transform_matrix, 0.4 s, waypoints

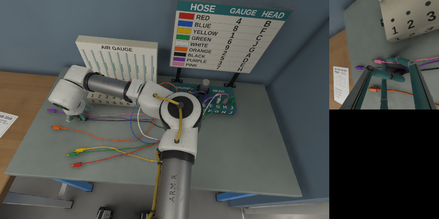R 615 202 17, 34 34 -88, -61 -63 -48, 43, tips 0 53 154, 13 8 200, -13 7 200. Base. Camera 236 -191 692, 54 -1 -84, 7 -100 6
matrix: 0.715 -0.613 0.337 0.615 -0.699 -0.628 0.343 0.202 0.001 -0.480 -0.877 0.017; gripper: 0.043; thumb: 0.000 0.053 0.154; index: 0.013 0.008 0.200; middle: -0.013 0.007 0.200
base: 0.000 0.000 0.000

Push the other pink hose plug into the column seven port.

matrix: 0.871 -0.441 0.217 0.619 -0.491 -0.784 0.379 0.207 0.004 -0.437 -0.900 0.024; gripper: 0.044; thumb: 0.000 0.054 0.154; index: 0.014 0.009 0.200; middle: -0.013 0.008 0.200
